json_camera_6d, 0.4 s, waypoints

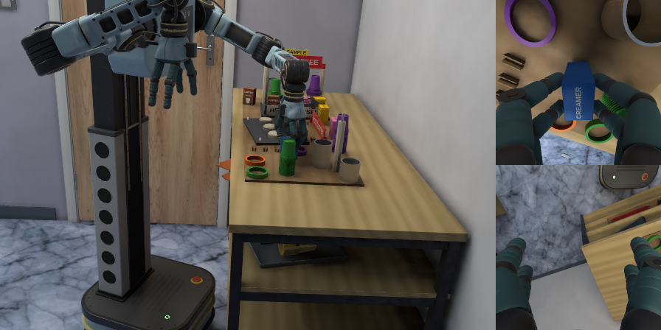R -169 -161 1167, -6 92 39, 35 -35 87, 112, tips 19 -66 131, 19 66 131, -19 66 131, -19 -66 131. L 132 -74 1593, -5 92 38, 48 36 -80, 27, tips 19 22 131, 19 -22 131, -19 -21 131, -19 22 131. Base. Camera 619, 6 -92 -39
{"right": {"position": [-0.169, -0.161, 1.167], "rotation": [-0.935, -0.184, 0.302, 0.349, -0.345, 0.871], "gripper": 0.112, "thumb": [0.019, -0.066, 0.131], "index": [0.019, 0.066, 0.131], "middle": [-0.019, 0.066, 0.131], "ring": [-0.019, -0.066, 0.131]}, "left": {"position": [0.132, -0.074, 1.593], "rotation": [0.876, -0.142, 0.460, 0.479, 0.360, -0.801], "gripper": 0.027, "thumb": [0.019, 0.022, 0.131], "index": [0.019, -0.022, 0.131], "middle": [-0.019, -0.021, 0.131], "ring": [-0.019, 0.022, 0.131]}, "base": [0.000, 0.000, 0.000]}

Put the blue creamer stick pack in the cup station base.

{"right": {"position": [-0.169, -0.161, 1.168], "rotation": [-0.935, -0.184, 0.302, 0.349, -0.344, 0.872], "gripper": 0.112, "thumb": [0.019, -0.066, 0.131], "index": [0.019, 0.066, 0.131], "middle": [-0.019, 0.066, 0.131], "ring": [-0.019, -0.066, 0.131]}, "left": {"position": [0.140, -0.134, 1.631], "rotation": [0.720, -0.233, 0.654, 0.692, 0.311, -0.651], "gripper": 0.012, "thumb": [0.019, 0.013, 0.129], "index": [0.019, -0.009, 0.127], "middle": [-0.019, -0.008, 0.127], "ring": [-0.019, 0.009, 0.127]}, "base": [0.000, 0.000, 0.000]}
